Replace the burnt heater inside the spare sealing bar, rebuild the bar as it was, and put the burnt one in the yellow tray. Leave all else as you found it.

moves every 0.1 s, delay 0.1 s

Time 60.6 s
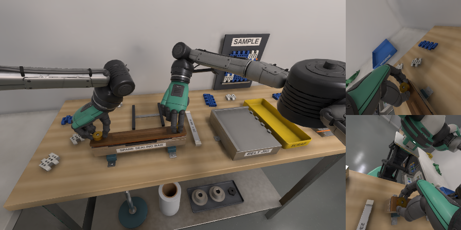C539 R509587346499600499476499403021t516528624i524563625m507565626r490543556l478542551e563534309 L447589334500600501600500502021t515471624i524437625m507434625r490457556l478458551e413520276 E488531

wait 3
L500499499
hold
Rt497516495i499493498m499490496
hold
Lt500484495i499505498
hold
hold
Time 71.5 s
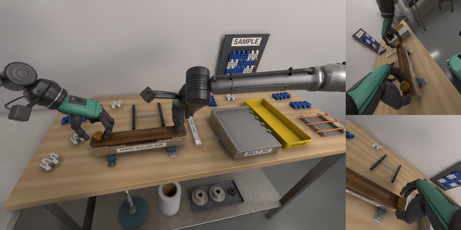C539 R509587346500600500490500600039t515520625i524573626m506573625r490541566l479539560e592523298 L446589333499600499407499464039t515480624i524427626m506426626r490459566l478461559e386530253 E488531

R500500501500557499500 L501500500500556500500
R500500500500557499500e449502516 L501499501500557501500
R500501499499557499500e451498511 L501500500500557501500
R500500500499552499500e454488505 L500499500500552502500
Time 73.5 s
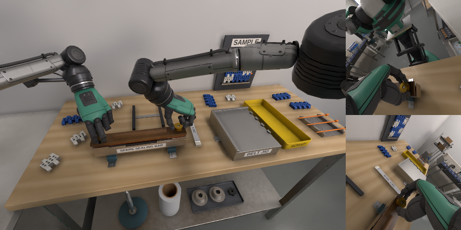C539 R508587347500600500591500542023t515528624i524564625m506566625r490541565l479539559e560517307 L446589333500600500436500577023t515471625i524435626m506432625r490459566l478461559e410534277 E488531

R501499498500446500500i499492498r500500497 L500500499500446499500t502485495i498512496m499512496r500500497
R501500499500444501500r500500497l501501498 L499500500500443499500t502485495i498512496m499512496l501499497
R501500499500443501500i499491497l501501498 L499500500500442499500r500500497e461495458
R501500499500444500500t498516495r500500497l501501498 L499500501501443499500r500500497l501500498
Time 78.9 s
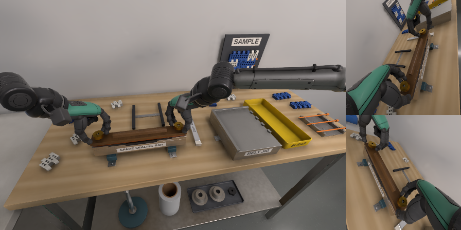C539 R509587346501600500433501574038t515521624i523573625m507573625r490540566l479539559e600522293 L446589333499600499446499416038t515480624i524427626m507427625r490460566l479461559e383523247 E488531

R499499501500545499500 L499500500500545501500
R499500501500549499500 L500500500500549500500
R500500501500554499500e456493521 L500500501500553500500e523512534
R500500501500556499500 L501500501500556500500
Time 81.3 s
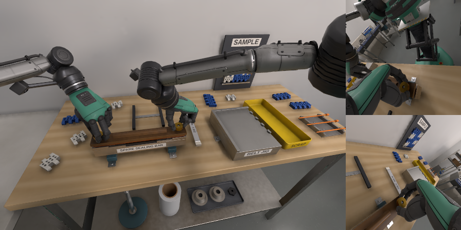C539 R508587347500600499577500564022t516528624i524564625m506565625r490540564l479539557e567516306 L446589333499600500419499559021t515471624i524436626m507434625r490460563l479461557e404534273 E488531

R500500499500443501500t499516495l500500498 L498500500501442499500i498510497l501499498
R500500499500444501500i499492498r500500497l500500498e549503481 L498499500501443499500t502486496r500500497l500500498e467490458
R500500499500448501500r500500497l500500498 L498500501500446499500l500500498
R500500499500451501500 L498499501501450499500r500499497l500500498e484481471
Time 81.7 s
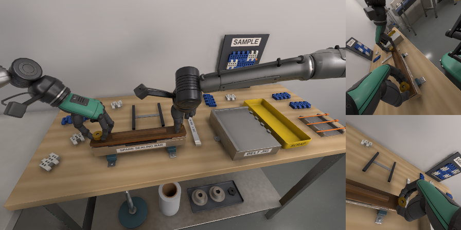C539 R508587346501600499497501600021t517529624i524565625m506566625r490540560l479539554e586515300 L446589333499600499404499472021t516470624i524436626m506434625r490460560l479460554e388531257 E488531

R500500499500455501500t498515496m500491497r500501497l500501498 L498499500501454499500
R500500499500459501500 L498499500501458499500m500509497r500499498l500499498
R500500499500462501500e513506492 L498500500501461499500e501479492
R500500500500462501500 L498500500500462500500e506474499
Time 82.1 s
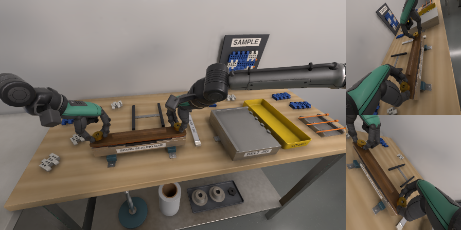C539 R508587346501600500444500583021t516530624i524565625m506566625r490541557l479540552e598520294 L446589333500600499435499424021t516471624i524436626m506434625r490459558l479460552e383524247 E488531

R499499500499462501500r499501499l500501499 L498500499500462500500r500499499l500499499
R500499500499461501500 L498500500500461500500
R500499500500459501500 L498500500500458500500e513490516
R499499500500455501500m500490496r500502499 L498500499500454501500r499498499
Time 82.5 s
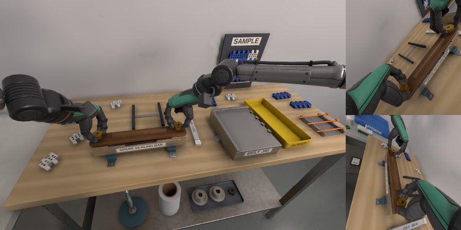C539 R509587346500600500406500534021t516529624i524564625m506566625r490541556l478541551e600524293 L447588333501600500491500400021t516471624i524436626m507434625r490458556l478458551e386516248 E488531

R499499500500452500500 L498500499500451501500e525488529
R499499500500448500500 L498500500500447500500
R499499500501444501500 L498499500500444500500e537492536
R499499500500443501500 L498499500499444501500
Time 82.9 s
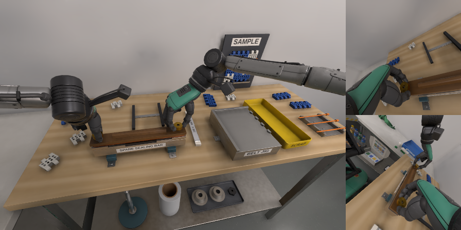C539 R509587346500600500407500464021t516529624i524564625m506566625r490543556l478541551e591531300 L447588333501600501560500420021t517471624i524437626m507435625r490457556l478458551e395512260 E488531

R499499500500443500500e445504520 L498500499499444501500e539502533
R498499500501443500500 L499499499500443500500
R498499500501452500500 L499499499500452500500t499484495i498508497
R498499500500473499500 L499499498500473500500
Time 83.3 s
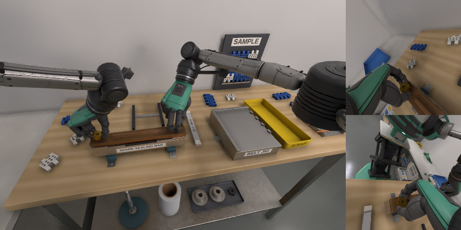C539 R509587346498600500462499407021t516529624i524564625m506565625r490543556l478541551e570534308 L447588333500600501599500488021t516472624i524437625m506435625r490457556l478458551e411513273 E488531

R499499499
L500499498
R499499499501500499500t497516495i498493498m500492497
L499499499500500500500
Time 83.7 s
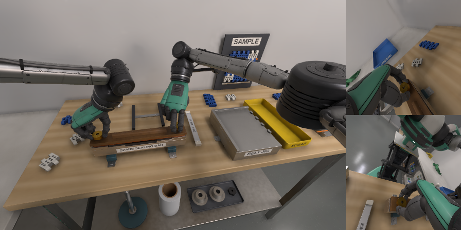C539 R509587346499600499476499403021t517529624i524564625m506565625r490543556l478541551e563535309 L447588333500600501600500503021t515472624i524437625m506435625r490457556l478458551e415515276 E488531

hold
hold
hold
L499499499500500500500
Lt502483496i499508498
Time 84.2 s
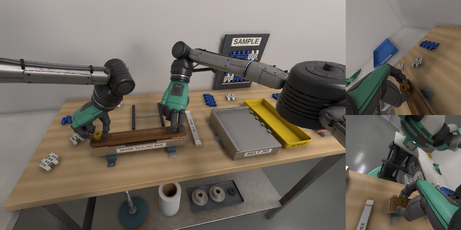C539 R509587346499600499476499403021t516529624i523564625m506565625r490543556l478541551e563535309 L447588333500600500600500504021t515472624i524438625m506435625r490457556l478458551e415515276 E488531

hold
hold
Rt497513496i499495498m500494497 L499499498500502500500t501487496i499506498m500506498
Rt499505499i500498499m500498499 Lt500495499i499502499m500502499
Rt500499500i500501500m500501500 Lt500501500i500499500m500499500
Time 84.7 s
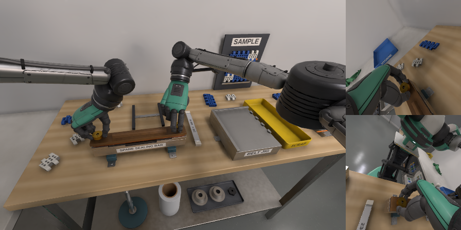C539 R509587346499600499476499403021t516528624i524564625m506565625r490543556l478541551e563535309 L447588333500600500600500504021t515472624i524438625m507435625r490457556l478458551e415515276 E488531

Rt500499500i500501500m500501500 Li500499500m500499500
Rt500498500i500502500m500502500 Lt500502500i500498500m500498500
R499500500501504499500t499498500i500503500m500503500 L500500499500505500500t499502500i500498500m500497500
R500500500501522499500t499496500i500505500m500505500r500499501l500500501 L500500499500524500500t499504500i500494500m500495500r500501501l500500501
R501500500501543500500t499494499i500506500m500506500r500498504l500500503 L500500499500544500500t499507500i500492500m500494500r500502504l500502504e474491481
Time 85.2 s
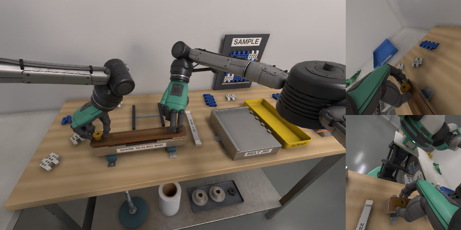C539 R509587346499600499476499403026t517525625i524566625m506567625r490543556l478541551e564535309 L447588333500600500600500503026t516475624i524435625m507433625r490457556l478458551e415515276 E488531

R501499499500555500500t499496500i500505500m500504500l500499503 L500499498500554500500r500501503l500501503
R501498498500557500500r500499507l501498506e556495481 L500499498500556500500t500502500r500501506l501502505e463493468
R501500499500557500500r500499505l500499503 L500500499500557500500t500499500l501500503
R500500500500557500500r500500504l500500503 L500500499500556500500r500500502l500500503e464504464
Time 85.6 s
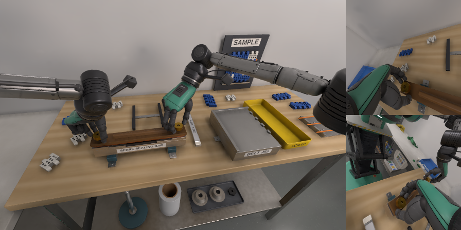C539 R508587346501600500418501442038t516520624i524573625m507573625r490541560l478540555e583535304 L446589333500600500577500436039t515482624i524427625m507427625r490459560l478460554e402512267 E488531

R500499500500554501500r500500502l500500502 L499499499501553500500r500500502l500500502
R500499499501550501500r500500502e527480480 L499499499501549500500r500500502
R500499499501546501500 L499499500501546499500
R500499499500542500500l501500501e509477490 L499499500500543499500r500500502l501500501
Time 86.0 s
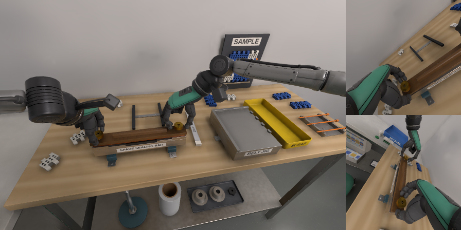C539 R509587346501600500401501516038t515520625i524573625m507573625r490541565l478540558e599529295 L446589333499600499511500401038t515480624i524427625m507427625r490459564l478460558e389515252 E488531

R500500499500541500500r500500501 L498500501500541500500e491508488
R500500500500540500500e500491499 L499499502500539500500r500501501
R499499500500540500500 L499498502501538499500r500501501l500501501
R500500501500540500500 L499500501501539499500
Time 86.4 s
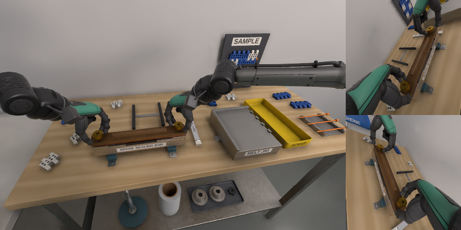C539 R509587346501600500427500569038t515520625i524573625m507573625r490540566l479540559e601522292 L446588332499600499452499412038t515480624i524427625m507427625r490459565l479460559e385518247 E488531

R500499501501542500500 L499501501500542500500e500531511
R500500501500545499500 L499500501500545500500
R499500501500549499500 L500500500500549500500
R500500501500553499500e456493521 L500500501500553500500e523510534
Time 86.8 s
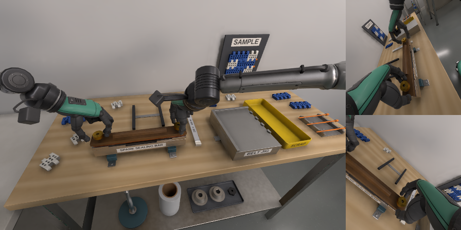C539 R509587346500600500480500598038t515520625i524573625m507573625r490541566l479540559e594520297 L446588333500600499411500455038t515480624i524427625m507427625r490460566l478461560e385529252 E488531

R500499501500556499500 L501500501500556501500
R500499501500557499500 L501499501500557501500
R500500500499557499500e451505514 L501500500500557501500e543503540
R500500499499557499500e451498509 L501500500500557501500
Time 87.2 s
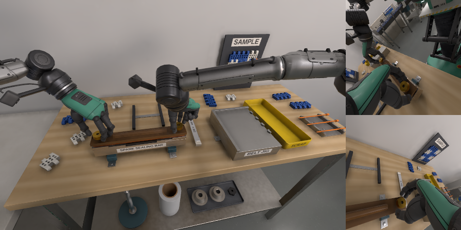C539 R509587347499600501555500583038t515520625i524573625m507573625r490541566l479540559e576519305 L446588333500600500405500532038t515480624i524427625m507427625r490460566l478461560e397533267 E488531

R500499499499545499500e460490503 L501499500500545501500
R499499499499523499500 L500499500500523502500
hold
hold
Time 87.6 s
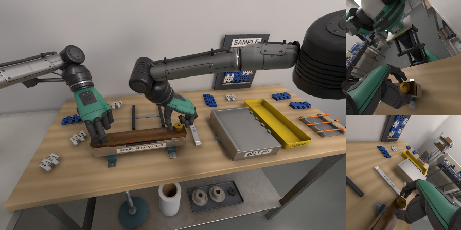C539 R508587347500600500593500537038t515520625i524573625m507573625r490541566l479540559e560517307 L446588333501600500440501580038t515480624i524427625m507427625r490460566l478461560e411533277 E488531

R500500499500500500500
hold
hold
Rt500506500i500496500m500495500 Lt500495500i499505500m500505500
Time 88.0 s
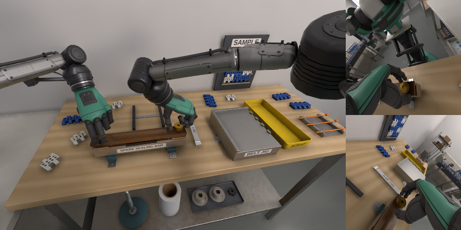C539 R508587347500600500593500536038t515520625i524573625m507573625r490541566l479540559e560518307 L446588333500600500441500580038t515480624i524427625m507427625r490460566l478461560e411533278 E488531

L501500499
Ri500496500m500495500 Lt500495500i500505500m500505500
R501500500t500505500i500496500m500495500 Lt500495500i500505500m500505500
Rt499505500i500496500m500495500 Lt500496500i500505500m500505500
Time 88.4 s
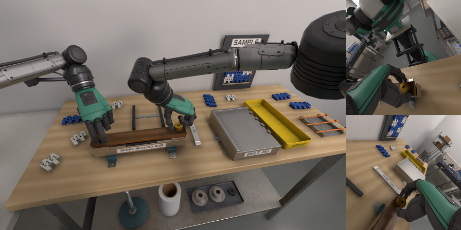C539 R508587347500600500593500536028t516526625i524569625m506568625r490541566l479540559e560518307 L446589333500600500440500580029t515475624i524432625m507432625r490460566l478461560e411533278 E488531

Rt499500500i500496500m500495500 Lt500496500i500505500m500502500
Ri500496500m500500499 Lt500497499i500502499m500502499
R500500500500496500500t500503499i499500500m500499499 L499500500500496500500t500490498i499504499m499505498r500500498l501499499
R500500500500477500500t501511497i499498499m500496498r500500499 L499500500500477500500t501485496i499507498m499508497r500500497l501499497
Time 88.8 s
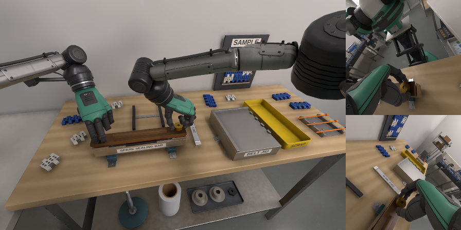C539 R509587347500600500593500537025t515525625i524565625m507566625r490541566l479540559e560518307 L446589333500600500440500580024t515473625i524435626m507433626r490460566l478461560e411533278 E488531

R500500499500457500500t501517496i499496499m499493498r500500497l500500497 L499500500500457499500t501488497i499506499m499507498
R501499498500446501500i500494498e541489489 L499499500501446499500t502488497i499507498m500508497r500500497l501500497e456497465
R501499499500443501500t499516496m500493498r500500497 L499499500501443499500t502487497i499508498m500509497r500500497l501500498
R501499499500443501500t498516495i499492498m500491497r500500497l501501498e550498483 L499500500500443499500t502485496i498510497m500511496l500500498
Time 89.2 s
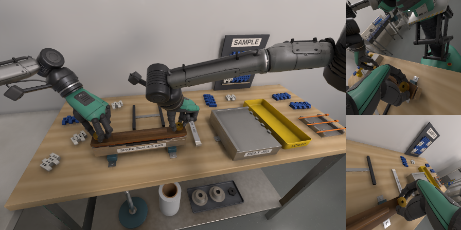C539 R509587347500600500563500578021t518529624i523565625m506565625r490540564l479540557e571515305 L446589333500600500409500541022t515471624i524435626m506433626r490460563l479460557e399533269 E488531

R501499499500444500500t497517495l501501498 L499500500500443499500r500500497l500500498
R501500499500447501500t497516495r500500497l501501498e545507481 L499499500501447499500t502485495l500500498e476485465
R501500499500450501500r500500497l500500498 L498499500501450499500r500499497l500499498
R501499500500455501500 L498499501501454500500l500499498e491477479
